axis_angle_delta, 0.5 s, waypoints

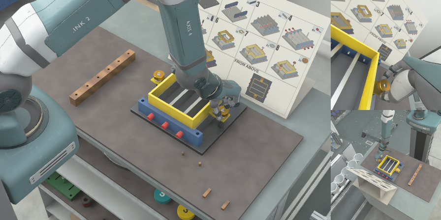R 549 -177 80, 1 -1 -100, 93 -36 1, 10, tips 4 29 124, 22 64 126, 7 44 70. Base. Camera -243 -624 1079, 52 42 -74, 63 -78 0

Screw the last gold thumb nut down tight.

position: 0.0 -0.3 0.1; rotation: 0.01 0.17 -0.99 0.2; gripper: 2.0; thumb: 1.2 -0.8 0.0; index: -0.8 0.7 0.0; middle: 0.0 0.0 -0.1
base: 0.0 0.0 0.0
